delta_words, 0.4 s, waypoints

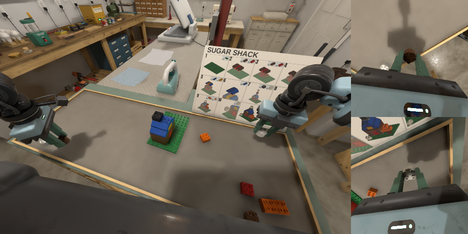R 327 368 251, 0 100 0, 90 0 -44, 30. L -400 359 211, 0 100 0, 40 0 -92, 31. Base. Head 10 49. Camera 441, 0 75 66, 100 0 0

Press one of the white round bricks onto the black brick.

R left 155 up 53 away 13 ccw 2 close 30 L right 0 close 31 B500500500
